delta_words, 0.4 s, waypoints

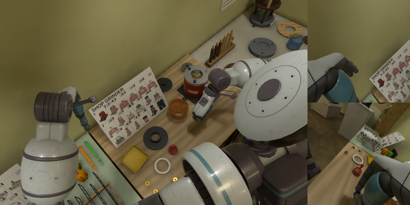R 162 1056 544, 0 100 -1, -77 -1 -64, 0, tips 21 43 153, 24 72 156, 9 55 79. L -342 699 411, 0 100 0, 45 0 -89, 119, tips 21 14 152, 30 -130 154, 6 -130 154. Base. Camera 1208, -7 85 53, 100 9 0

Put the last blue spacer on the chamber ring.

R right 20 up 35 away 93 cw 17 close 1t504516495i502482494m500500500 L right 0 tipaway 0 B500500500
